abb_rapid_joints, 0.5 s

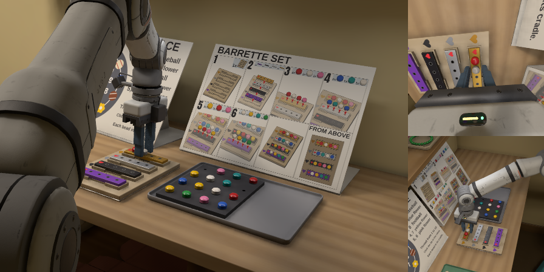R joints -51 60 55 0 65 116, 513 554 38, -1 0 -100, 91 42 -1, 28. Torso joints 443. Camera -9 -343 419, 58 75 -31, 80 -59 8
MoveAbsJ [-50.6,59.7,55.1,0.4,65.4,115.9], vmax, fine, tool0;
g_MoveTo 28.1;
Set_torso [442.9];

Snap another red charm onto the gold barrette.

MoveAbsJ [-50.0,58.1,55.3,0.4,66.7,115.3], vmax, fine, tool0;
g_MoveTo 28.6;
